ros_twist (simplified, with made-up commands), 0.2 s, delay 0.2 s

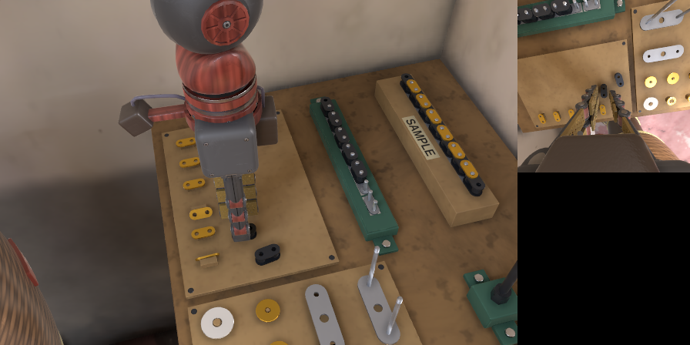R 421 -113 807, 0 0 -100, -54 -84 0, 23. Base. Camera 249 -407 1281, 37 53 -76, 78 -62 -6

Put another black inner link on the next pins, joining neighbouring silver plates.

twist: {linear: {x: -0.005, y: -0.001, z: -0.022}, angular: {x: 0.00, y: 0.00, z: 0.00}}
gripper: {position: 0.023}
cmd_vel: {linear: {x: 0.000, y: 0.000}, angular: {z: 0.00}}
